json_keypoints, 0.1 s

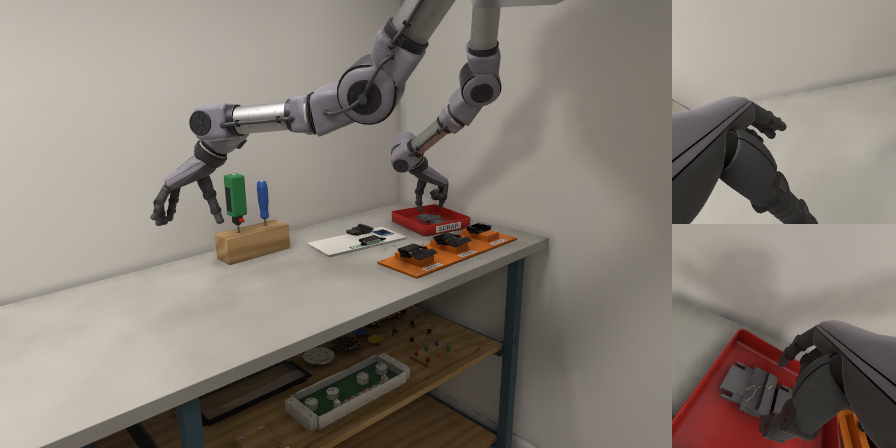R 146 -645 856, 2 -2 -100, -86 -51 0, 40, tips 15 9 124, 24 84 126, 5 43 74, -11 40 66, -27 38 59. L 623 5 996, 0 0 -100, -100 0 0, 96, tips 15 12 123, 26 -105 124, 5 -106 125, -16 -106 122, -40 -102 103. Base. Camera 114 1005 1298, 19 -94 -29, -98 -19 -3
{"right": {"points": [143.6, -641.8, 975.6, 171.3, -629.3, 855.7, 120.0, -660.1, 855.5], "thumb": [15.2, 8.7, 124.3], "index": [23.9, 84.1, 125.6], "middle": [5.0, 43.1, 74.2], "ring": [-11.3, 40.3, 65.7], "little": [-27.1, 37.9, 59.3]}, "left": {"points": [622.7, 4.8, 1115.6, 564.6, 4.7, 995.7, 680.6, 4.7, 995.6], "thumb": [15.0, 12.0, 123.1], "index": [25.9, -105.4, 124.4], "middle": [5.0, -106.2, 125.3], "ring": [-16.1, -106.3, 121.7], "little": [-39.7, -102.0, 103.2]}, "base": [0.0, 0.0, 0.000]}

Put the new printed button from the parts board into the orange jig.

{"right": {"points": [175.8, -622.1, 988.2, 199.0, -602.5, 868.3, 156.4, -644.7, 868.2], "thumb": [15.0, 8.8, 124.3], "index": [23.9, 84.4, 125.7], "middle": [5.0, 43.1, 73.6], "ring": [-11.5, 40.2, 65.4], "little": [-27.1, 37.9, 59.4]}, "left": {"points": [622.8, 5.2, 1115.8, 564.9, 5.2, 995.8, 680.9, 5.2, 995.8]}, "base": [0.1, 0.1, 0.000]}
